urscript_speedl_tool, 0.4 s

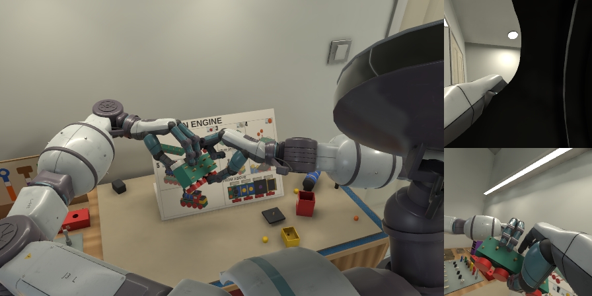R -38 564 748, -77 64 -4, -57 -65 50, 39, tips 22 17 154, 21 99 155, 9 55 92. L -85 538 720, 59 65 -47, -76 65 -6, 25, tips 22 -34 153, 33 -80 154, 9 -80 155. Base. Camera 822, 1 56 83, 100 -2 0

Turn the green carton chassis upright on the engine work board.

speedl(in_tool([-0.001, 0.000, 0.003, 0.00, 0.00, 0.00]), a=5) # right
rq_move(178) # right
set_thumb([0.000, 0.013, 0.000]) # right
set_index([0.000, -0.010, 0.000]) # right
set_middle([0.000, 0.000, 0.000]) # right
speedl(in_tool([0.000, 0.000, 0.000, 0.00, 0.00, 0.00]), a=5) # left
rq_move(233) # left
set_thumb([0.000, 0.000, 0.000]) # left
set_index([0.000, 0.000, 0.000]) # left
set_middle([0.000, 0.000, 0.000]) # left
set_base([0.000, 0.000, 0.000])
